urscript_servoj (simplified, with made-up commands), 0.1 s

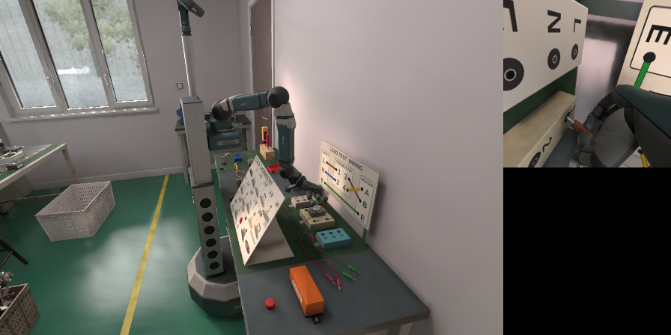R joints 50 70 108 -62 -70, 407 -462 860, -4 -84 -54, 100 -3 -3, 2, tips 17 33 106, 19 54 108, 6 45 63. Torso joints 780. Base. Camera -170 -1275 1491, 26 88 -40, 95 -30 -4
servoj([0.8803, 1.2268, 1.8851, -1.0754, -1.2217])
rq_move(251)
set_thumb([0.017, 0.033, 0.106])
set_index([0.019, 0.054, 0.108])
set_middle([0.006, 0.045, 0.063])
set_torso([0.780])
set_base([0.000, 0.000, 0.0000])

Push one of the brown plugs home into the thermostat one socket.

servoj([0.8799, 1.2283, 1.8845, -1.0757, -1.2222])
rq_move(255)
set_thumb([0.017, 0.038, 0.104])
set_index([0.021, 0.046, 0.103])
